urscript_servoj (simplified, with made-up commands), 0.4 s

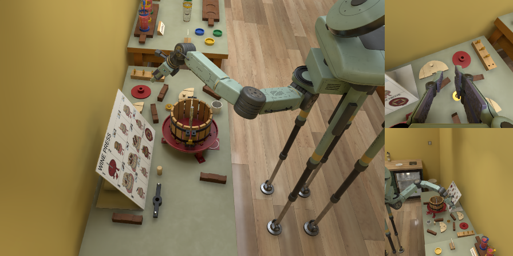R joints -43 109 87 94 90 60 -34, 879 -121 216, 54 -25 -80, -40 -92 1, 26. Torso joints 617. Base. Camera 738 1049 1180, -3 -67 -74, -100 -3 6
servoj([-0.7421, 1.9030, 1.5230, 1.6426, 1.5622, 1.0385, -0.5889])
rq_move(200)
set_torso([0.617])
set_base([0.000, 0.000, 0.0000])

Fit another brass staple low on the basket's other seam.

servoj([-0.4633, 1.8651, 1.7274, 1.5153, 1.7836, 1.0556, -1.0163])
set_base([0.000, 0.000, 0.0001])
